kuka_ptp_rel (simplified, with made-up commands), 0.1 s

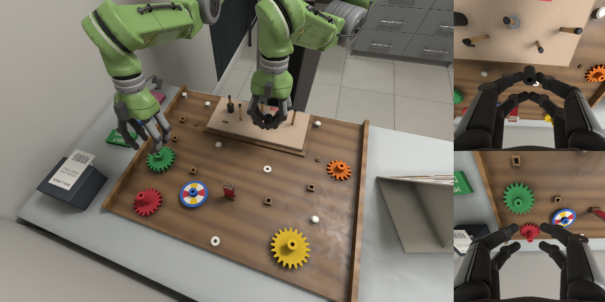R joints 2 3 71 39 42 -121 -50, 622 -211 157, 26 0 -97, 0 100 0, 34, tips 18 -25 146, 18 25 146, -18 24 146, -18 -24 146. L joints -26 -21 64 80 112 150 55, 449 43 127, 18 1 -98, -5 100 0, 16, tips 18 16 146, 18 -16 146, -18 -7 143, -18 6 143. Torso joints 710. Base. Camera 838 122 596, -48 -26 -84, -35 93 -9

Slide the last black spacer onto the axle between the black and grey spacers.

L: PTP_REL {A1 -4.03, A2 0.75, A3 2.50, A4 -3.01, A5 -3.69, A6 2.82, A7 1.20}
L: GRIP(1.2)
